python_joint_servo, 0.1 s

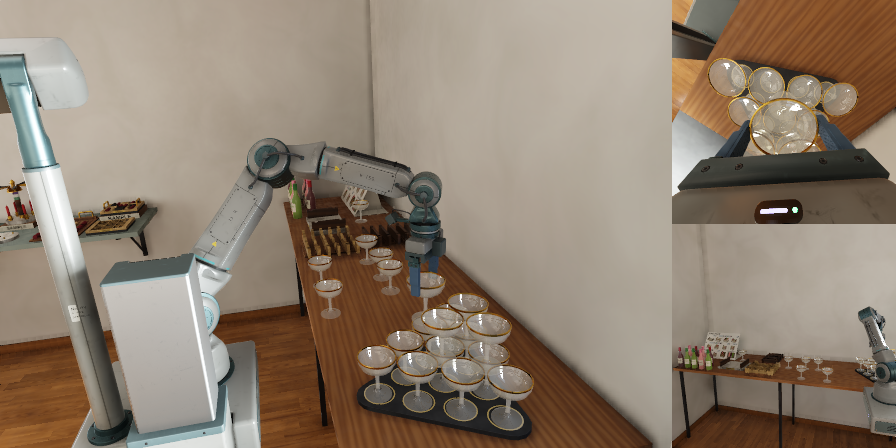R joints 57 37 -55 85 31 74 19, 37 -544 261, 1 0 -100, 71 -71 0, 90. Torso joints 510. Base. Camera -855 -195 729, 94 -15 -31, -18 -98 -6
arm.servo_j([1.001, 0.647, -0.960, 1.486, 0.547, 1.297, 0.335])
arm.gripper.move(0.090)
torso.move(0.510)
base.move(0.000, 0.000, 0.000)

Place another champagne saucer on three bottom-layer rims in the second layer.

arm.servo_j([1.009, 0.651, -0.957, 1.492, 0.550, 1.287, 0.327])
arm.gripper.move(0.080)
